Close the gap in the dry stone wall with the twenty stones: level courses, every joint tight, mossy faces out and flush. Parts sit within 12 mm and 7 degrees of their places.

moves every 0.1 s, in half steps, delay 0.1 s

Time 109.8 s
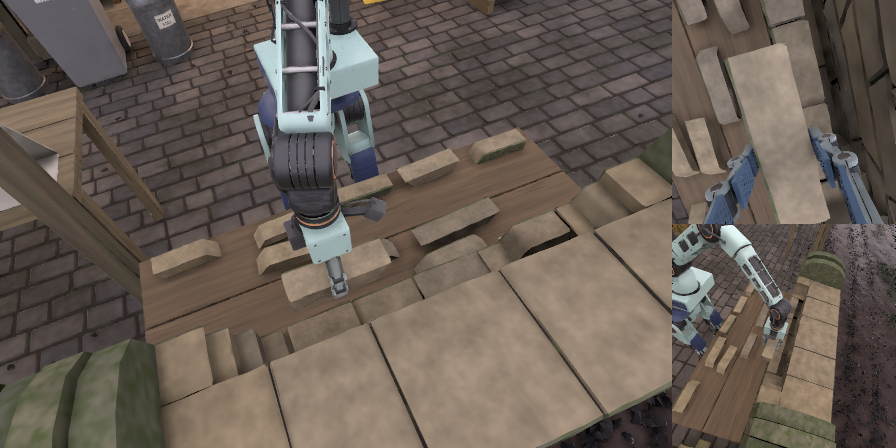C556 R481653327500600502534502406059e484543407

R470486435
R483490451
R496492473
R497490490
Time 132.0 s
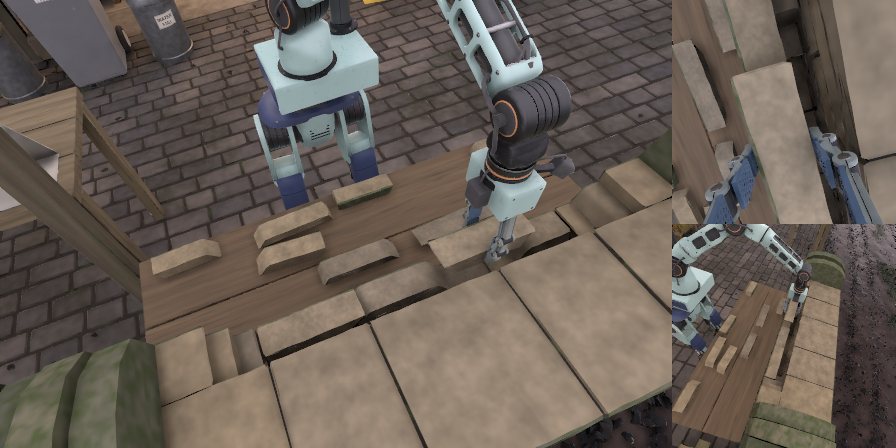C556 R549652341500600500534500406059e517551417

hold
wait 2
R502508501
R503526502
R503540502
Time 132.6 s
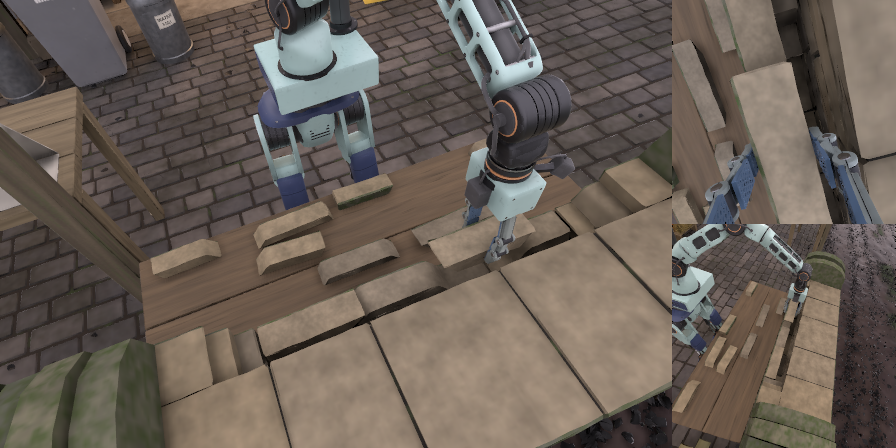C556 R549653341500600500534500406059e517551417

R503542502
R500538503
R500530503
R499522502
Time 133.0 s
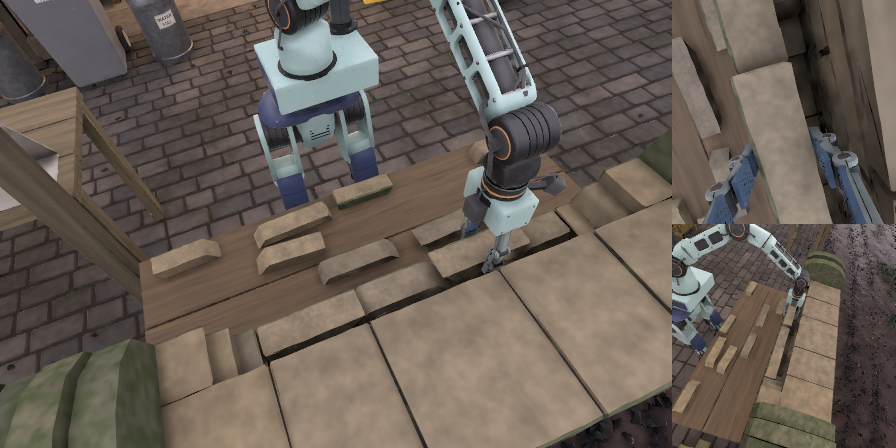C556 R550664342500600500534500406059e519555414

R500518500
R500508500
R500506503500500500512
hold
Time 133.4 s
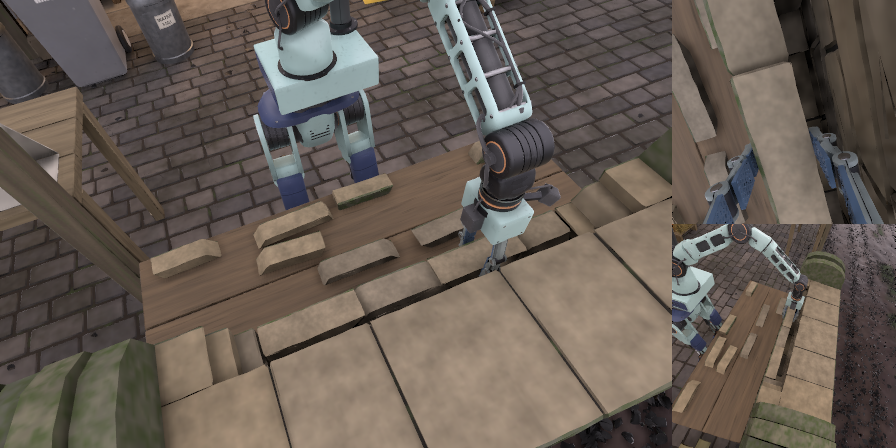C556 R550669342500600500534500406059e520558413

hold
hold
hold
hold
